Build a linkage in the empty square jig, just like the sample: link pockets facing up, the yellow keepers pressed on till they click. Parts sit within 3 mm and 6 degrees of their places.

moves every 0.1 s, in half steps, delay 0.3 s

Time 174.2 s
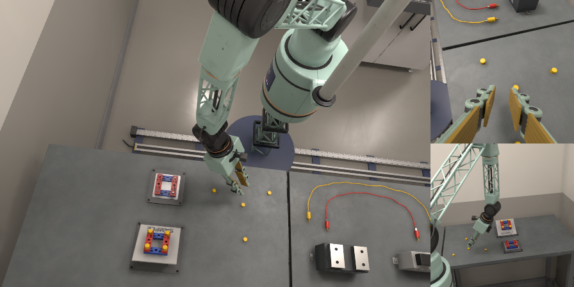C564 R558785341543586472447499415030e526595369

R586518498503518500500
R566526498502514499500
R539530498
R514524502499502498500
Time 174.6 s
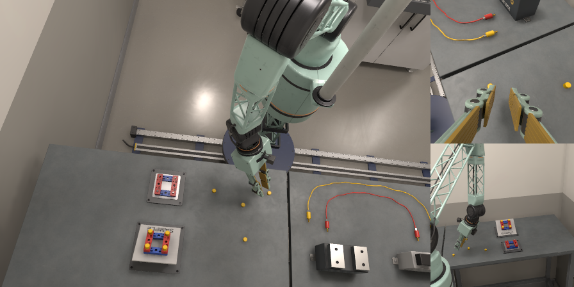C564 R578786340537587468435499424030e540595358

R503510500
hold
R500500500
hold
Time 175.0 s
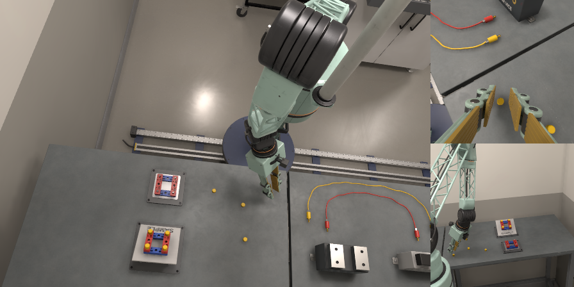C564 R588792340534588466430500429030e547602348

hold
R501500502
hold
hold
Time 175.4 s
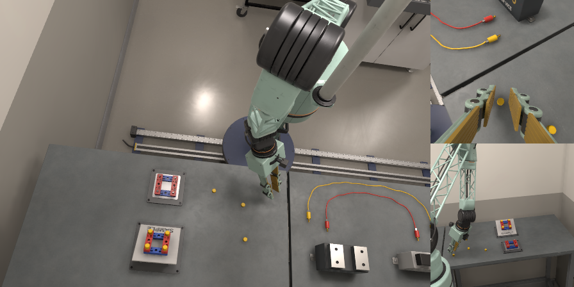C564 R588792340535587466430500429030e546603348

hold
R502500499
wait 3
R500508500
R497518500
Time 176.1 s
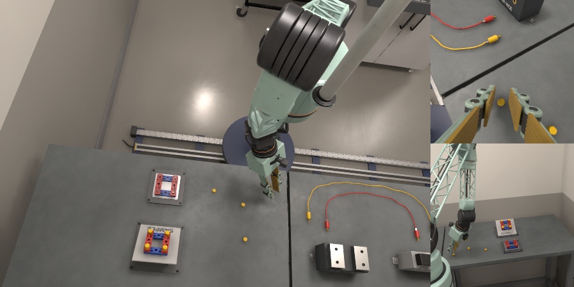C564 R588792340535587466430500429030e546603347

R497524500
R500522500
R500516500
R500510500
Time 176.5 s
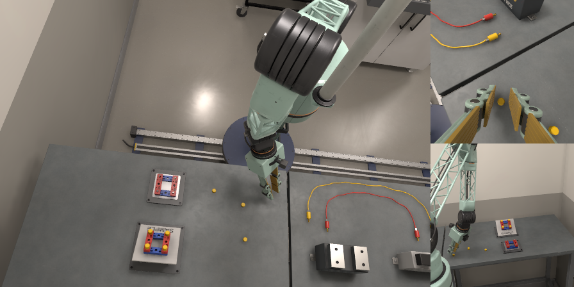C564 R588795340535587466430500429030e545605346

hold
hold
hold
R500500500500500500470
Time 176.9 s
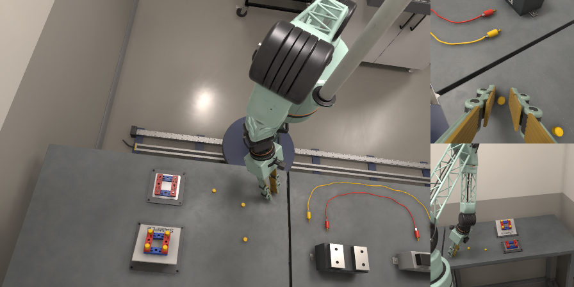C564 R588798340535587466430500428030e544609345

hold
hold
hold
hold
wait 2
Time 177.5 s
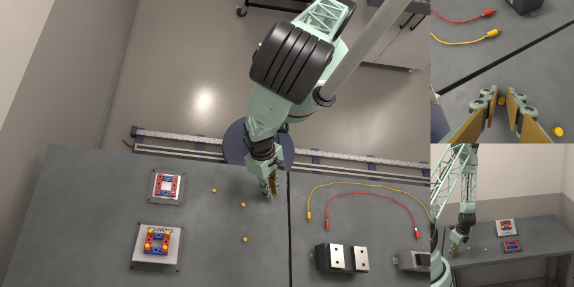C564 R588798340535587466430500428015e544609344

hold
R496480501500502500500
R487458500500504500500
R463444501500512500500
R435448497500522500500
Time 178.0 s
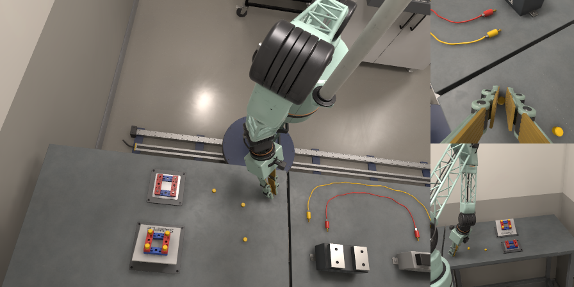C564 R588798340535587466430500428015e544609344

R414462495502530499500
R402476496500534500500
R396488495498536501500
R394494495500536503500
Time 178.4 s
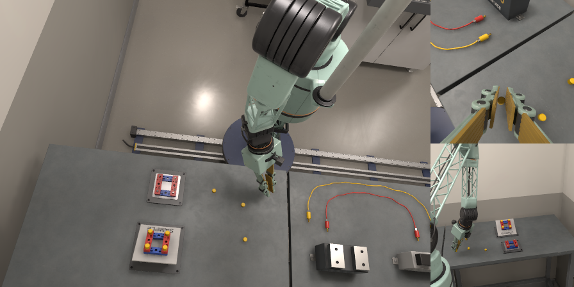C564 R580787340531587463423500436015e543597354

R395498494500536503500
R395498494502538503500
R395496497501538504500
R395496494501538504500
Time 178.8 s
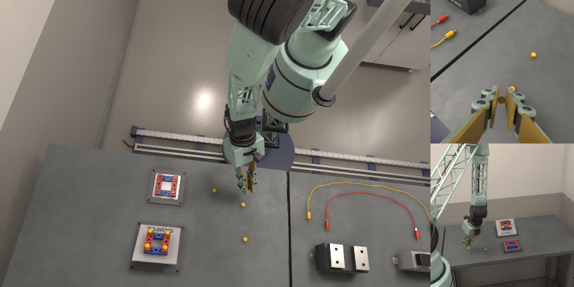C564 R559784339522587456410501457015e531593366

R395496494501538504500
R394496495501538504500
R395496497501538504500
R395498494501538504500
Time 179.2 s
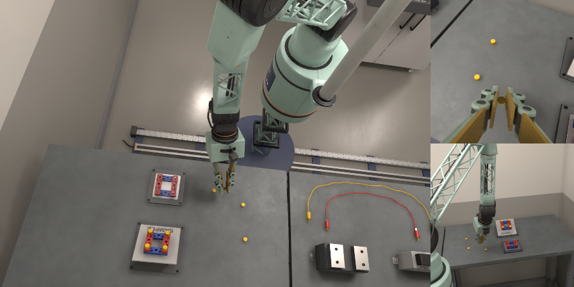C564 R536783338510587452402502483015e524591375

R395498494501538504500
R395496494501538504500
R396496495501540504500
R398498494501538504500
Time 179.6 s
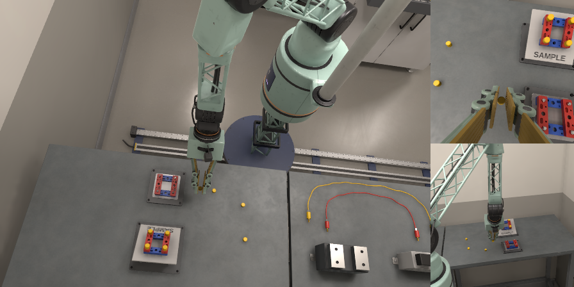C564 R513782337497587452400502510015e519591381

R401500495501536504500
R409504496501534504500
R434510495501526504500
R462514496502516506500
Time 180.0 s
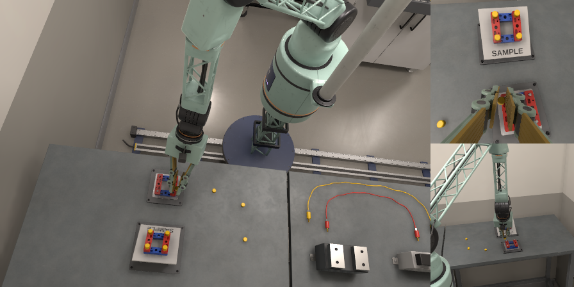C564 R491782337484588454407502536015e516591385

R483510498
hold
hold
hold
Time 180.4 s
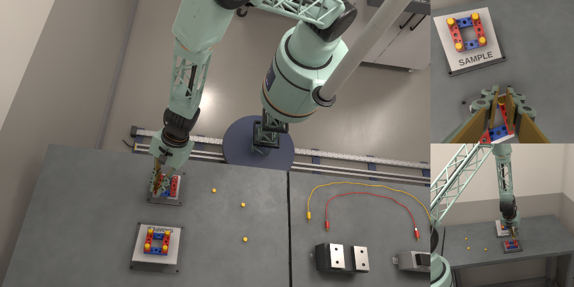C564 R476784336476588458415501552015e513593385

hold
hold
R500508500
R500514500
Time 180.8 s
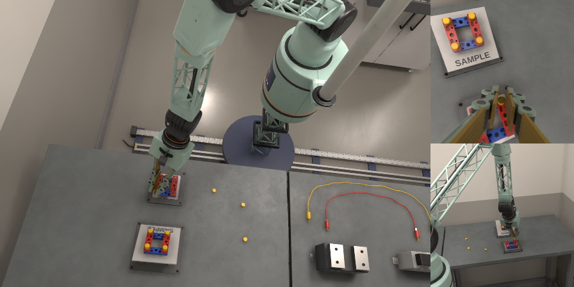C564 R475784336474587459415500553015e513594384

R499516498
R500514500
R500514500
R500516500500502500500
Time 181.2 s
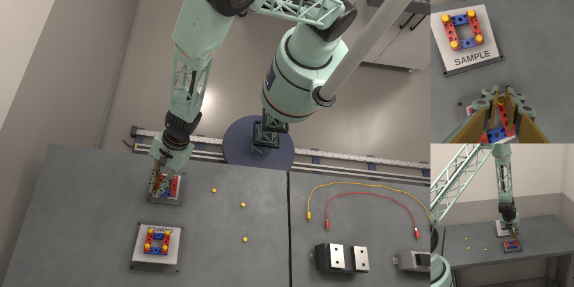C564 R475786336474587459415500553015e513595383

R500516500
R501516502
R500520500
R500520500
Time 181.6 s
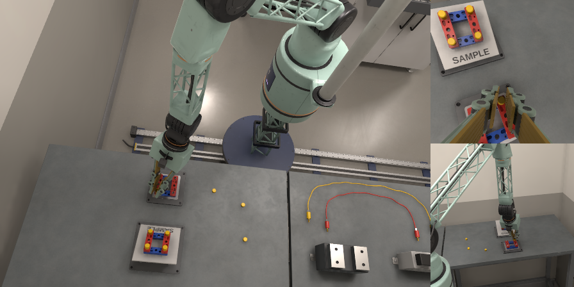C564 R475789336474587459416500554015e511598382

R500522500
R502520499
R502512499
R500502500
R500498500
R500496500
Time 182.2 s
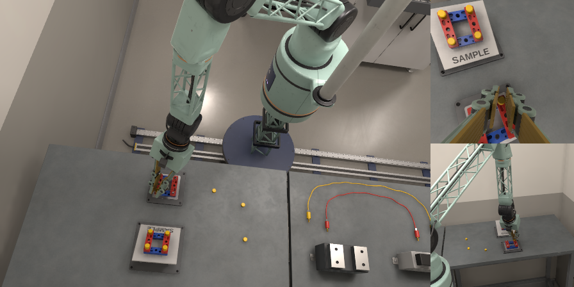C564 R475789336473587459416500554015e511599382

R500494500
R500496500
hold
hold
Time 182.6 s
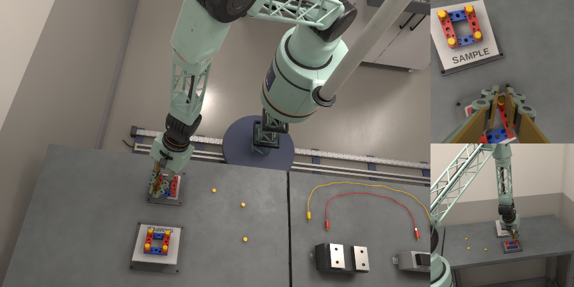C564 R475789336474587459416500554015e512598382

hold
R500502500
R500506500500500500514
hold
hold
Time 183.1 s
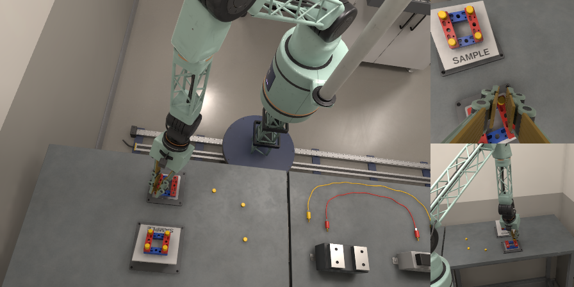C564 R475788336474587459416500554015e512598382

hold
hold
hold
R504484499
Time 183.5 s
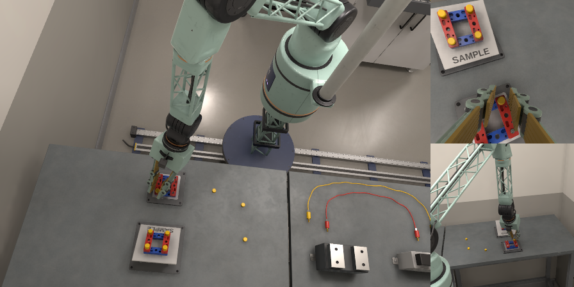C564 R475789336474587459416500554029e511598382

R513468500500502500500
R538470504500508500500
R565486506500512500500
R589500505500516500500
R602504509498520501500
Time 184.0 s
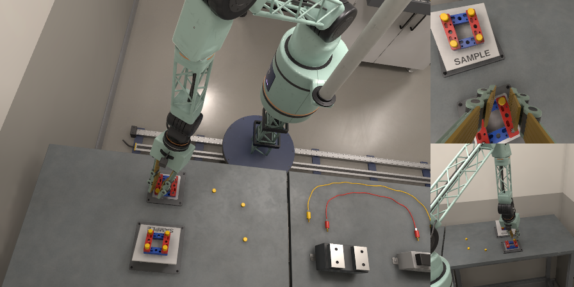C564 R477786336473587459416500554029e513595382

R607506509498522501500
R606510508501522502500
R606510508501522502500
R606512508500520500500
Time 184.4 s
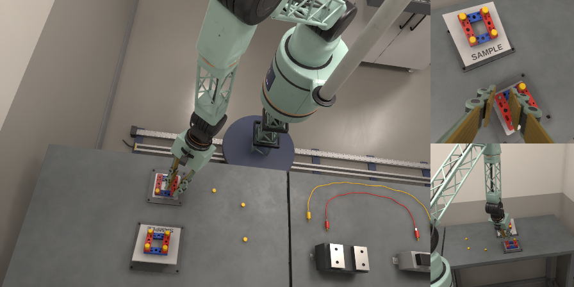C564 R494784337469587461423501564029e524593373

R600518510502520499500
R589524508503518500500
R562528503501512502500
R534530502
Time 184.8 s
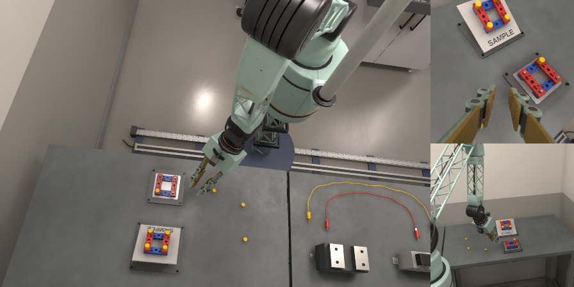C564 R517786339462586466434501575029e540596357

R513520500502502499500
hold
R500500500
hold
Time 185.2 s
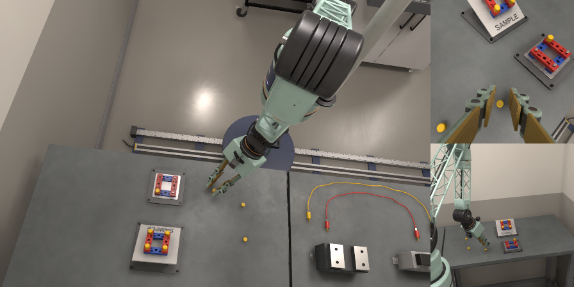C564 R531791341458586470441500581029e554603343

R500502500
R501510502
R498518501
R497522500
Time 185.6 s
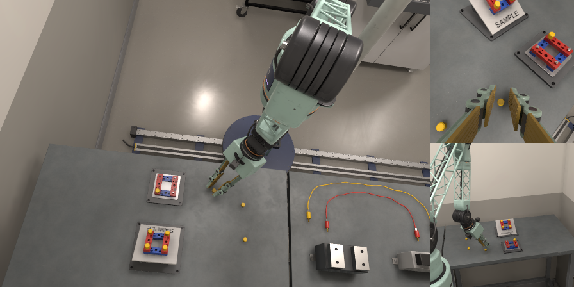C564 R531792341459586470442500581029e554604342

R500522500
R501518502
R500510500
R500502500
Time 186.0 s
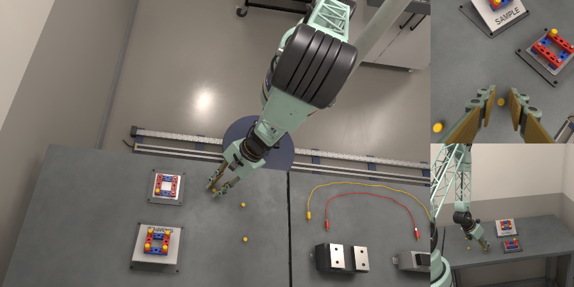C564 R531795341459586471442500581029e553607341

hold
R500502500500500500471
hold
R500500500
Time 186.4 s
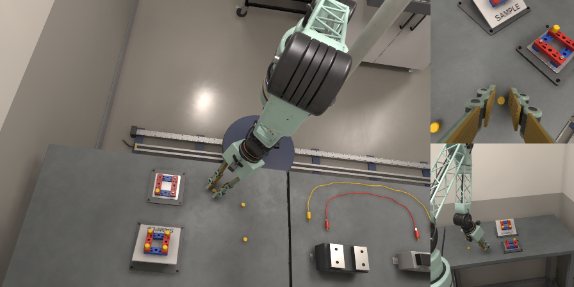C564 R531798341459586470441500581029e552610339

hold
hold
hold
hold
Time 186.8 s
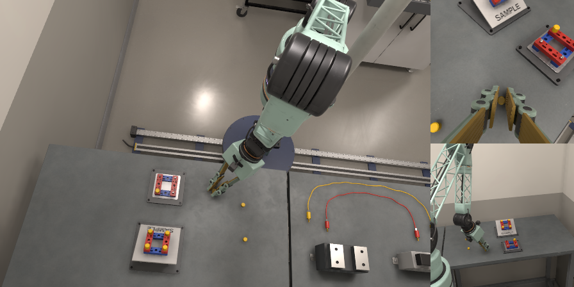C564 R531798341459586470441500581015e552611339

hold
R497482500
R489462498
R466450495500496500500
R441450492500492500500
R420460490500490497500
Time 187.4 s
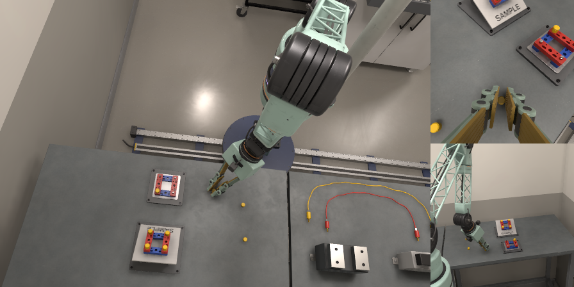C564 R531797341459586470441500581015e552609340

R410468487499488498500
R405478487497486500500
R405486487497488500500
R409490489498488501500
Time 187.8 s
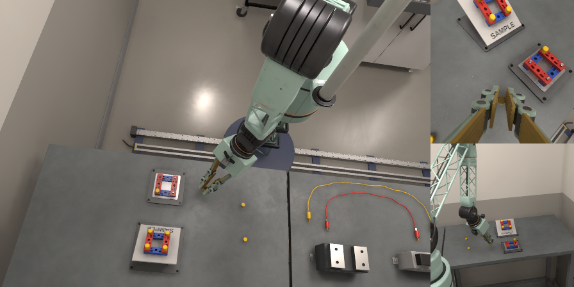C564 R519786339460586469438499578015e545596353

R419494489498490501500
R444502492498494501500
R466508495498496501500
R485508496
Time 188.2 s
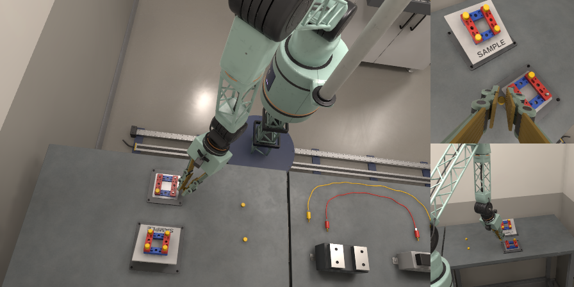C564 R499783336464587465431500572015e531592367

hold
hold
hold
R502510499
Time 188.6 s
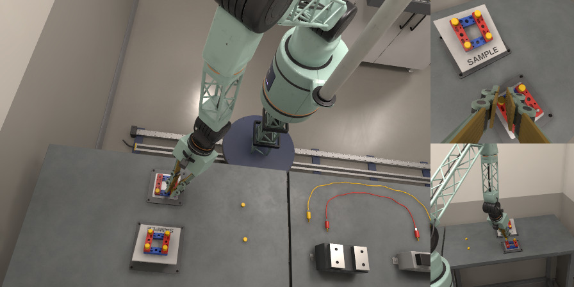C564 R490784335465587464428500569015e525593372

R502516499
R500518500
R501514502
R500512500
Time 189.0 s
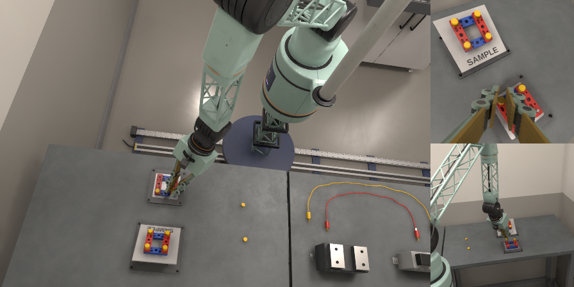C564 R490785335465586464428500570015e525594371

R500514500
R500516500
R501516502
R500520500
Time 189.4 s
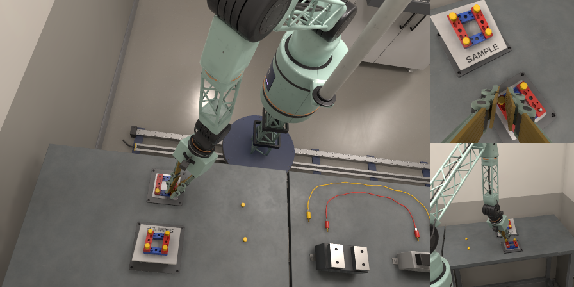C564 R491788335465586464428500570015e524597369

R500522500
hold
R500520500
R500512500
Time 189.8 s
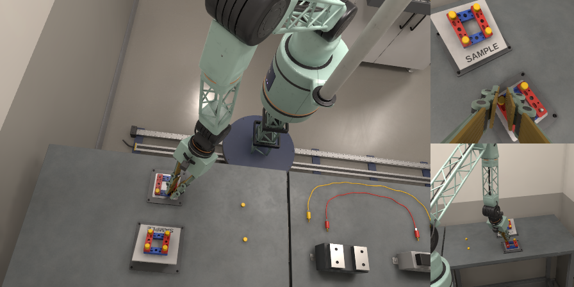C564 R491789335464586463428500570015e523599369

R500504500
R501498502
R501496502
R500494500
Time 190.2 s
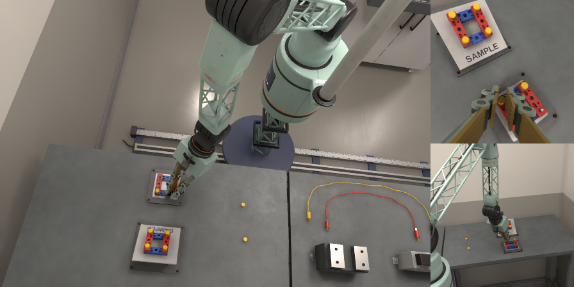C564 R490789335464586463428500570015e523598369

hold
R500498500
hold
hold
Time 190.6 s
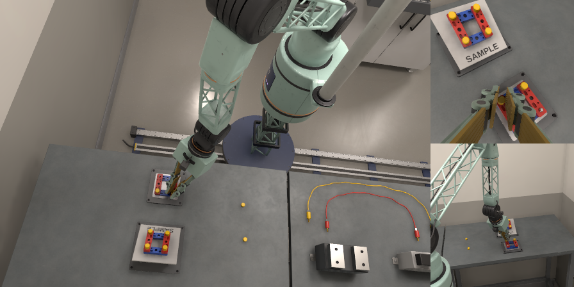C564 R491788335465586464428500570015e523598369

R500502500
R500506500500500500514
hold
hold
hold
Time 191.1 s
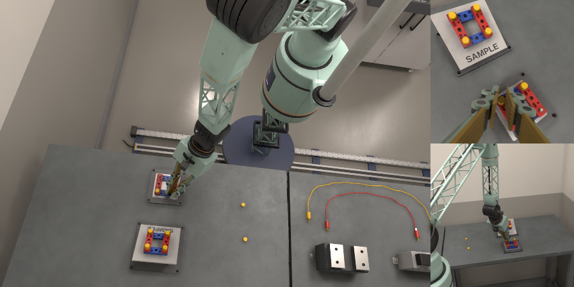C564 R491788335465586464428500570015e523598369

hold
hold
hold
hold
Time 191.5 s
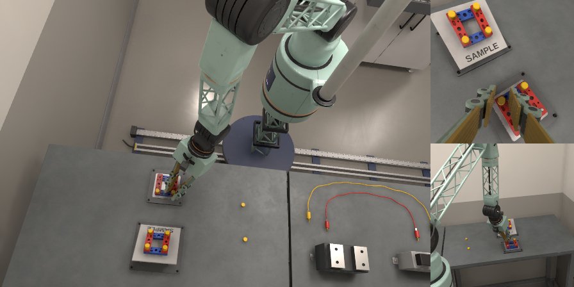C564 R490789335465586464428500570029e523598369

R506482501500498500500
R514468499500494500500
R542470496500484500500
R568486491500474500500
R592498489500468500500
R603502487499464498500
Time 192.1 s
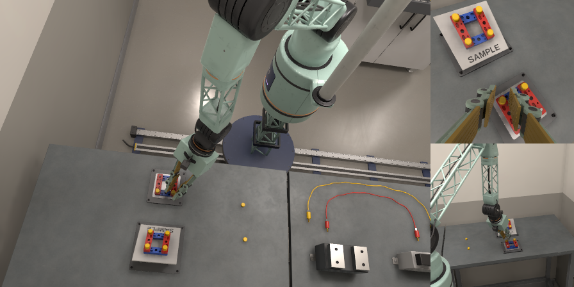C564 R492786335465586463427500568029e525595370

R609504485499460498500
R609506485500460497500
R610506487499460496500
R610508487499460496500
